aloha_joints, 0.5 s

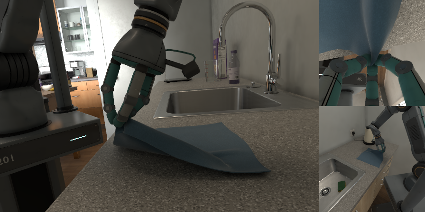R joints -26 32 103 -39 78 95, 453 116 994, -18 -38 -91, 18 -92 35, 1, tips 0 -8 147, 7 6 148, -7 5 149. Torso joints 539. Camera 772 -52 1083, -76 61 -21, 64 76 -9
[-0.448, 0.557, 1.799, -0.679, 1.360, 1.658, 0.01, 0.000, -0.008, 0.147, 0.007, 0.006, 0.148, -0.007, 0.005, 0.149, 0.539]

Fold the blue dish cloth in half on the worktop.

[-0.805, 0.511, 2.015, -0.973, 1.372, 2.131, 0.03, 0.000, 0.005, 0.140, -0.011, -0.006, 0.136, 0.012, -0.007, 0.135, 0.539]
